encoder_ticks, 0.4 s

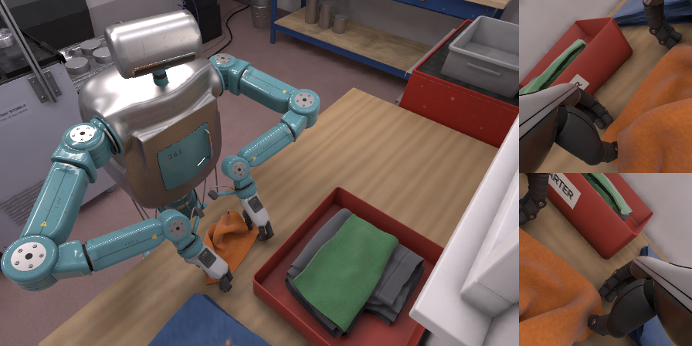R joints 91 56 -97 129 40 -70 77, 481 -194 16, -4 0 -100, 99 11 -4, 33, tips 15 23 124, 21 70 125, 4 72 125. L joints 98 13 -104 114 44 -84 104, 463 -12 16, -3 -1 -100, -100 8 3, 32, tips 15 -24 124, 21 -69 125, 4 -71 125. Torso joints 209. Base. Camera 821 -411 867, -44 51 -74, 75 66 0
3082,2690,945,3513,2505,1253,2919,33,15,23,124,21,70,125,4,72,125,3167,2201,861,3347,2554,1092,3227,32,15,-24,124,21,-69,125,4,-71,125,209,0,0,2048

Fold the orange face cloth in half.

3078,2693,944,3521,2498,1250,2924,0,18,54,114,20,49,119,4,58,122,3165,2201,859,3354,2549,1087,3232,11,17,-42,120,21,-57,123,4,-64,124,209,0,0,2048
